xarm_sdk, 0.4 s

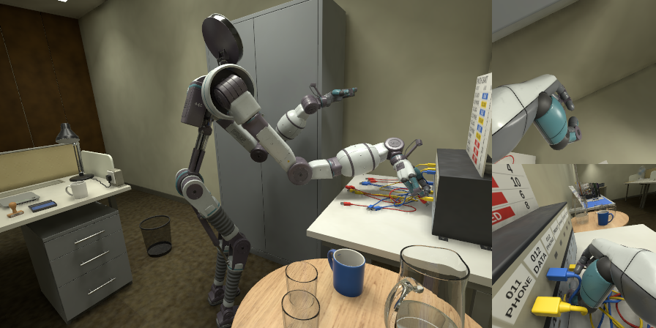R 677 -690 845, 25 -62 -74, -93 -36 -2, 5, tips 26 40 134, 26 76 135, 9 54 94. L 753 -246 1280, 49 -85 18, -87 -50 0, 7, tips 24 -39 133, 26 -78 135, 9 -54 93. Base. Camera -328 -1248 1251, 37 90 -24, 92 -40 -7
right.set_servo_cartesian([677.1, -690.1, 845.2, -178.2, -41.9, -70.4])
right.set_gripper_position(36)
right.move_thumb(25.9, 39.9, 133.8)
right.move_index(26.4, 76.2, 135.1)
right.move_middle(8.5, 54.5, 93.6)
left.set_servo_cartesian([753.2, -245.8, 1279.5, -1.0, -79.8, 120.9])
left.set_gripper_position(48)
left.move_thumb(23.9, -39.0, 133.0)
left.move_index(26.4, -77.9, 135.2)
left.move_middle(8.8, -54.3, 92.7)
base.move(0.0, 0.0, 0.0)

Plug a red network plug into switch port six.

right.set_servo_cartesian([669.6, -674.6, 834.5, -178.0, -41.4, -69.9])
right.set_gripper_position(0)
right.move_thumb(24.2, 47.1, 133.5)
right.move_index(27.6, 68.7, 135.8)
right.move_middle(8.6, 54.5, 93.5)
left.set_servo_cartesian([753.5, -246.0, 1279.0, -1.1, -79.8, 121.0])
left.set_gripper_position(45)
left.move_thumb(24.0, -39.6, 133.3)
left.move_index(26.4, -77.6, 135.1)
left.move_middle(8.8, -53.8, 92.4)
base.move(-0.1, 0.1, 0.0)
